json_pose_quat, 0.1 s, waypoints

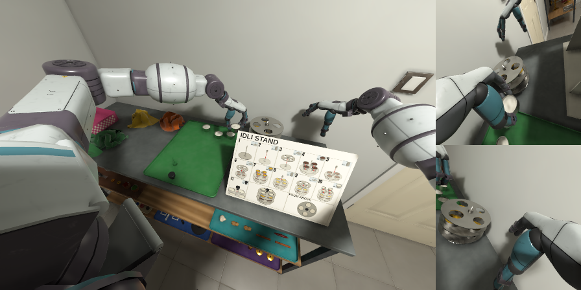R 960 103 194, 11 18 -98, 52 83 21, 119, tips 21 -14 152, 30 130 154, 6 130 154. L 704 419 164, 0 -1 -100, -90 43 -1, 46, tips 21 -25 153, 33 -92 155, 8 -91 154. Base. Head 42 43. Camera 160 55 629, 54 49 -69, 67 -74 0
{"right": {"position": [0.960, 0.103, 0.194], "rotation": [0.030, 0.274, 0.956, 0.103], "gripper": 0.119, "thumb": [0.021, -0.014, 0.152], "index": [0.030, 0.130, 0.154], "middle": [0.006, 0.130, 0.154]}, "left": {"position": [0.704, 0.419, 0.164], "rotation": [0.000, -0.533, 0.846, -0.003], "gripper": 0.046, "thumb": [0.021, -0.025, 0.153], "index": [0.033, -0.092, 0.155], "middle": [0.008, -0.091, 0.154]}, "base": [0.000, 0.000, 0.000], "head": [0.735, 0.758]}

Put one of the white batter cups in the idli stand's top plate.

{"right": {"rotation": [0.033, 0.273, 0.956, 0.104], "middle": [0.006, 0.130, 0.155]}, "left": {"position": [0.725, 0.394, 0.172], "rotation": [0.003, -0.548, 0.837, -0.001], "gripper": 0.032, "thumb": [0.022, -0.042, 0.150], "index": [0.032, -0.083, 0.154], "middle": [0.009, -0.084, 0.153]}, "head": [0.735, 0.757]}
